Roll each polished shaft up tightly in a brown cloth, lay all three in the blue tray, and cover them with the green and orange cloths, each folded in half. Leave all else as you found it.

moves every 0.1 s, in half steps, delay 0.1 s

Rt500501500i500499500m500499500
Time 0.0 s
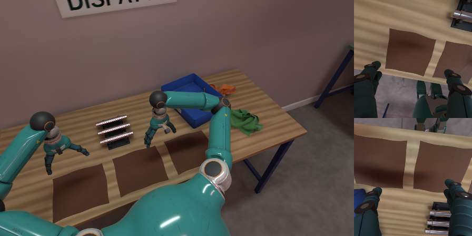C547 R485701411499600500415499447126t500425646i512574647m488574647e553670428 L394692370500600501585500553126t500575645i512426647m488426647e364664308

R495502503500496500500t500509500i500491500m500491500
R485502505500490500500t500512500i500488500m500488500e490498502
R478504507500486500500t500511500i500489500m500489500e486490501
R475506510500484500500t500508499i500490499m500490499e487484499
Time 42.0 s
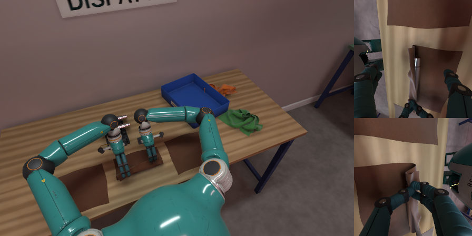C547 R473732401517590460535456417000t500495644i512503645m488503645e537688430 L441725387511596474463528589126t500575646i512428647m488426646e386666345

L501492498512500505500
L501492498512500505500
L501494498512500505500
L503494497512500505500
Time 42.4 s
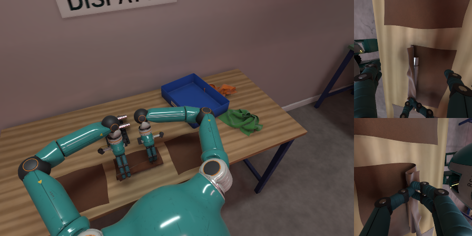C547 R473733401517590460535456417000t500495644i512503645m488503645e537688430 L441723387507598484462517591126t500575645i512426647m488426646e384663343

L503494497512500505500
L501494498512500505500
L501494498513500506500
L501494498513498506500
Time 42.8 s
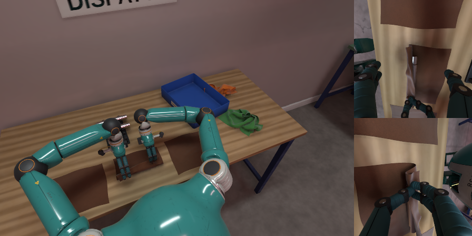C547 R473733401517590460535456417000t500495644i512503645m488503645e537688430 L442722386503600493462507592126t500575645i512426647m488426646e383661341

L503496497514500505500
L501496498514500505500
L501494498513500506500
L503494500513500506500
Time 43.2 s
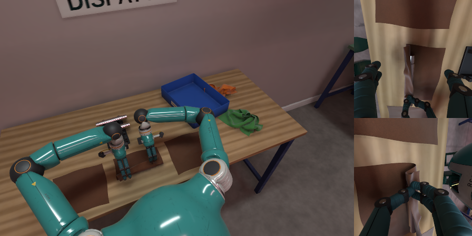C547 R473733401517590460535456417000t500495644i512503645m488503645e537688430 L442721386499600504461496592126t500575645i512426647m488426646e383658339

L503496500513500506500
L502496501513500506500
L502494501513500506500
L503494500514500505500
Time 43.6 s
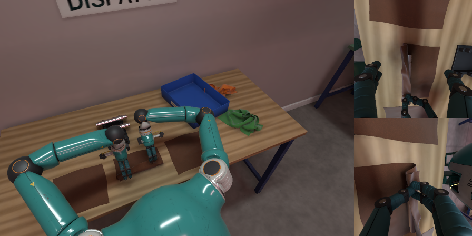C547 R473733401517590460535456417000t500495644i512503645m488503645e537688430 L442720387494599514462485591126t500575645i512426647m488426646e383656338

L504496501514500505500
L504496501513500506500
L504496501513500506500
L503496503513500506500
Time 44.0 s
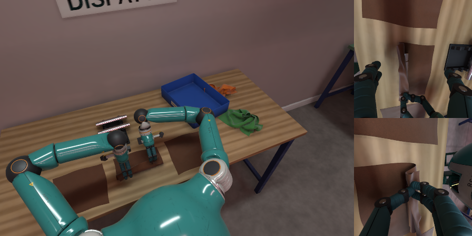C547 R473733401517590460535456417000t500495644i512503645m488503645e537688430 L443719387490596524463474589126t500575645i512426647m488426646e383655338

L503498503513500506500
L504498501513500506500
L506498502514500505500
L506498502514500505500
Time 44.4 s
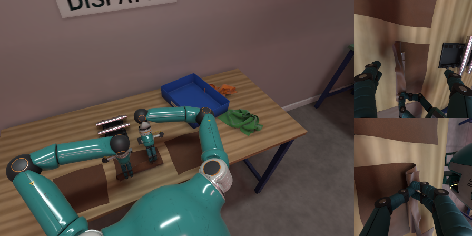C547 R473733401517590460535456417000t500495644i512503645m488503645e537688430 L444718388486593534464463586126t500575645i512426647m488426646e384653338

L504500501513500506500
L503500500512500505500e507488501
L504502501512500505500
L506504500512500505500
